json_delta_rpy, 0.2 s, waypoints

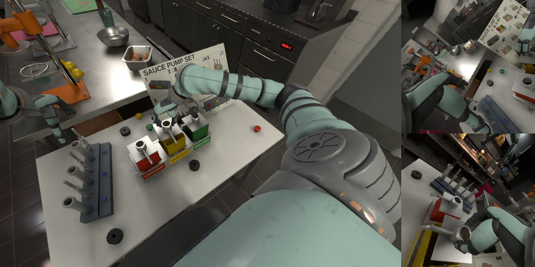R 450 -178 205, 0 0 -100, 51 86 0, 28, tips 14 17 104, 17 59 105, 3 57 105. L 476 63 335, 0 0 -100, -94 34 0, 81, tips 13 10 103, 18 -89 104, 3 -90 105. Base. Head -36 51. Camera 77 -46 656, 47 -37 -80, -59 -81 3

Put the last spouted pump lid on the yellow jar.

{"right": {"position": {"x": -7.0, "y": -4.9, "z": -11.6}, "rotation": {"roll": 0.0, "pitch": 0.5, "yaw": 1.0}, "grip": 0.16, "thumb": {"thumb_x": 0.4, "thumb_y": 18.9, "thumb_z": -5.0}, "index": {"index_x": -0.2, "index_y": -13.1, "index_z": -3.7}, "middle": {"middle_x": 0.5, "middle_y": -6.1, "middle_z": -2.0}}, "left": {"position": {"x": -0.2, "y": 0.4, "z": -0.2}}, "base": {"forward": 0.2, "left": -0.1, "turn_left": 0.0}}
